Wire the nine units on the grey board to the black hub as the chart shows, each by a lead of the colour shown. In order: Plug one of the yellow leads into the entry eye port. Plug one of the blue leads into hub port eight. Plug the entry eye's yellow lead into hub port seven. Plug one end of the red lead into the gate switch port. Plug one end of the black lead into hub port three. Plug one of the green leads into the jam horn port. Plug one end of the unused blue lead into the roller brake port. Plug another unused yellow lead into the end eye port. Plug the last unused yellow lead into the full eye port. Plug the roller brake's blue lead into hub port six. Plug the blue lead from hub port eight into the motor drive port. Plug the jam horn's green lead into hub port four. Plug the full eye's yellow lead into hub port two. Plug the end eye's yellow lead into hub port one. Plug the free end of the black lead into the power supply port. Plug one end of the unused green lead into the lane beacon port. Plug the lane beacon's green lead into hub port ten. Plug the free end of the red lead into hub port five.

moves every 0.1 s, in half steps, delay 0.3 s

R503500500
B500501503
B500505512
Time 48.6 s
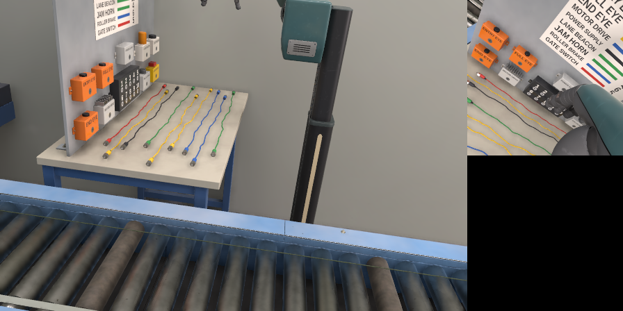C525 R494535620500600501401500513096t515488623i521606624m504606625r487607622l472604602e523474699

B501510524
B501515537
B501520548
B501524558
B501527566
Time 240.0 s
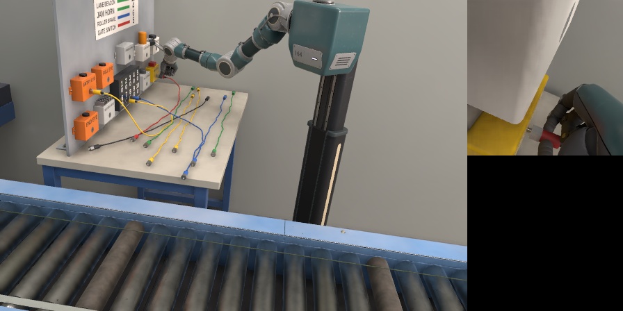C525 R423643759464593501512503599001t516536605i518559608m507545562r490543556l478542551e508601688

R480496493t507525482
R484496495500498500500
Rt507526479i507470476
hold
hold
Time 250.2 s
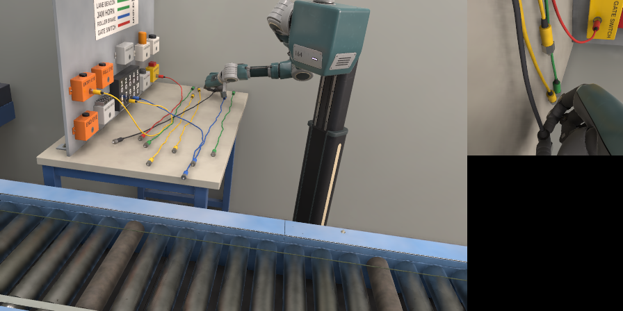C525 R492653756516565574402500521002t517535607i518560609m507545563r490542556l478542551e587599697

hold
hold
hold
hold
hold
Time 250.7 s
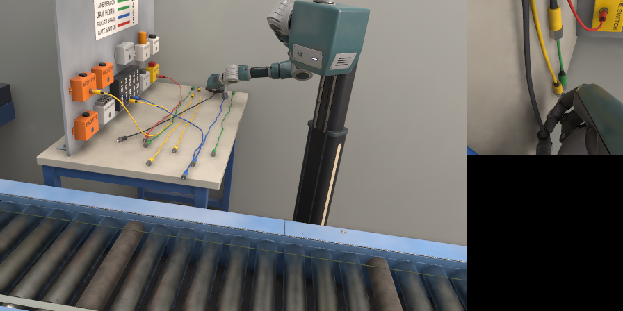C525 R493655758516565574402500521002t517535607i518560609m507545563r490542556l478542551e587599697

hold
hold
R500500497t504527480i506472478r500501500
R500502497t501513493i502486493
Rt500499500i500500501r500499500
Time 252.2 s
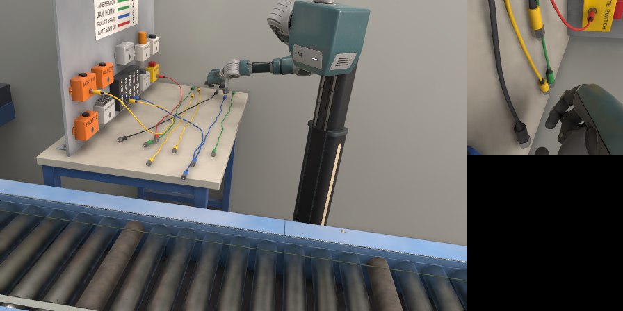C525 R493648758516565574402500521013t517527607i517567608m507543570r490540561l478540555e588596700

Rr500500502
R496488492499502502500m500500501r500500502l500500501e497504498
R492468484496504502500r500500502e497512490
R484452465494506505500e493520487
R470446440492510507500e481524488
R460450417490514510500e468530489
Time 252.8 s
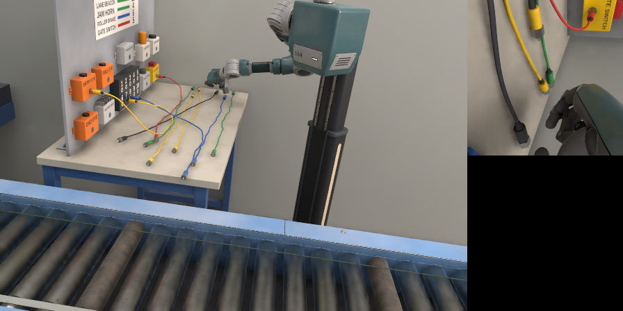C525 R493647758516566574402499522014t517527607i517567608m506544574r490540565l479539559e588597699

R453458406490514510500
R454466402490512510500
R452472401489512512500
R452476401489512512500
R452480401487510510500
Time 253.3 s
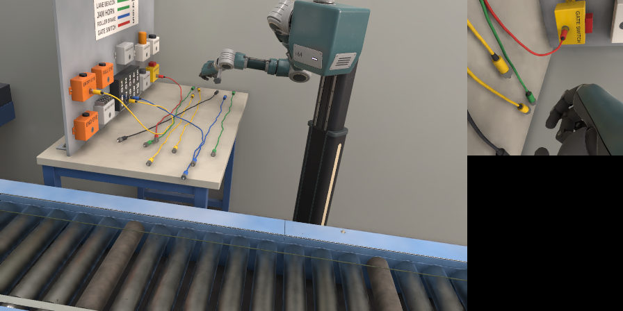C525 R484635740517573566405494531014t517527607i517567608m506543574r490540566l478539559e581605694

R452482401486510512500e432536473
R452484401485508513500
R452484401483508512500
R455486400483506512500
R455488400483506512500
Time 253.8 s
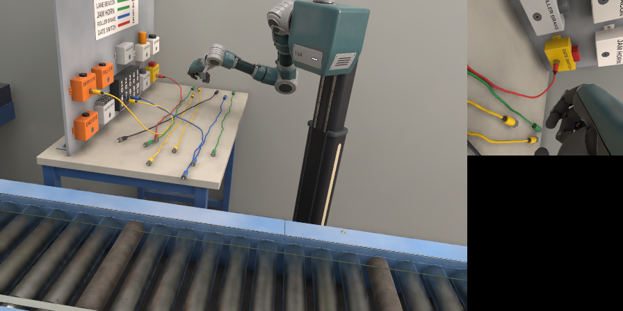C525 R472630714515582555410488541014t517527607i517567608m506543574r490540566l478539559e565616686

R455490400480504513500
R455490400479504514500e442520451
R457492402479502514500
R457496402476502515500
R457498402475500513500
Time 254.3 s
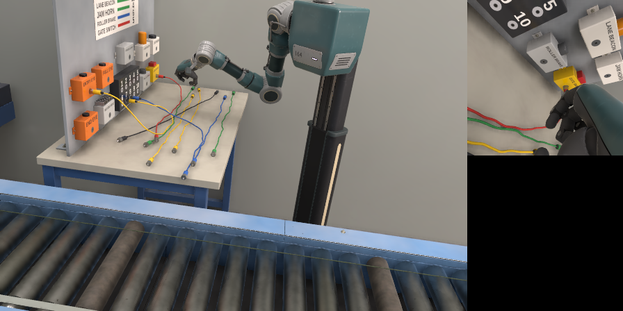C525 R459627688507591541413486548014t517527607i517567608m506543574r490540566l478539559e548623673

R457500402475500513500
R458500403473498515500e467508447
R458504403471498515500e472504461
R459508406469498514500e475500473
R458512407469496514500e477496485
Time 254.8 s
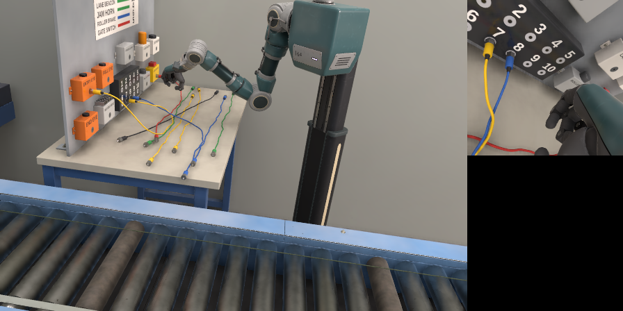C525 R447626661496598521416486552014t517527607i517567608m506543574r490540566l478539559e538627658

R458516407469496514500e481498488
R458522407466496515500e487500480
R458526407465496513500e487498487
R458534410465494513500e489498492
R456540416465494513500e488498503
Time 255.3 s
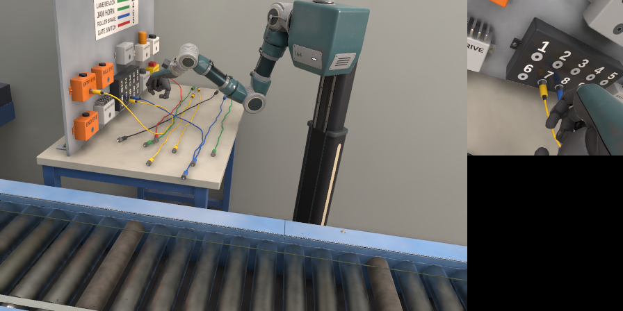C525 R435630636483598493416489553014t517527607i517567608m506543574r490540566l478539559e532626652

R456548419463494512500e493500492
R458554423463496512500e492498497
R464554432470496510500e488496499
R473546449482498507500e485496493
R483530469
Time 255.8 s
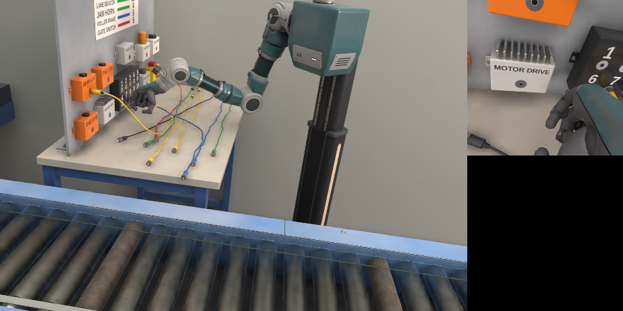C525 R422640612475589462414497551014t517527607i517567608m506543574r490540566l478539559e529626650

R494514488
hold
hold
hold
hold
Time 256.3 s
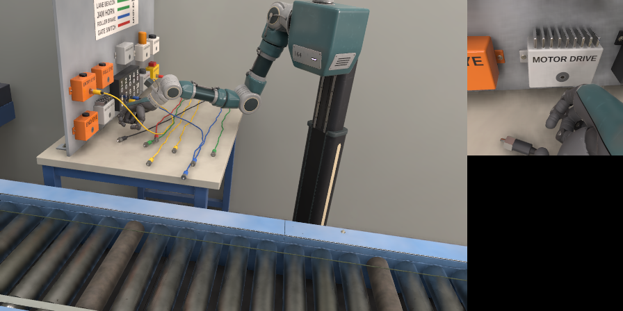C525 R417648602472583452413500550014t517527607i517567608m506543574r490540566l478539559e527626648

hold
R503498502
hold
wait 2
R490524470
R480546447e467490480
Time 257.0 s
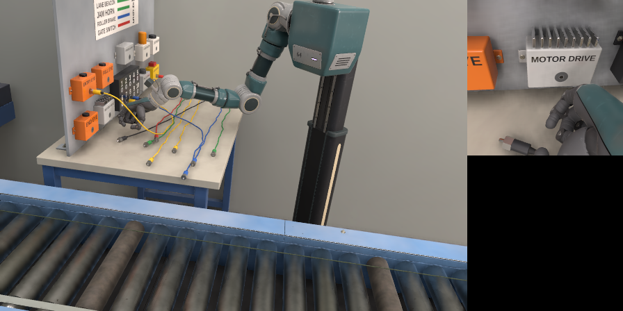C525 R417648603472583452413500550014t517527607i517567608m506543574r490540566l478539559e527626648

R482550454e472490491
R494536485
R503520500
hold
hold
